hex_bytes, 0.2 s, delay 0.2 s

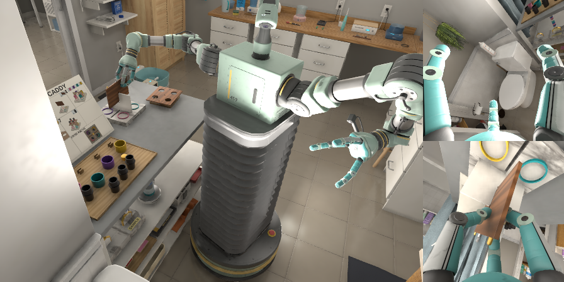R -424 741 1352, -26 75 -61, 92 0 -39, 1, tips 0 -11 146, 6 5 144, -4 5 145. L 382 576 652, -93 21 -31, -25 29 93, 142, tips 0 82 147, 71 -41 147, -71 -41 147. Base. Camera 897, 3 63 78, 100 -5 0

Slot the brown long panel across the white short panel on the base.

8277FF82F800800800E41800800800800800800800800800800800800800800800000800800800800800800800800800800800800
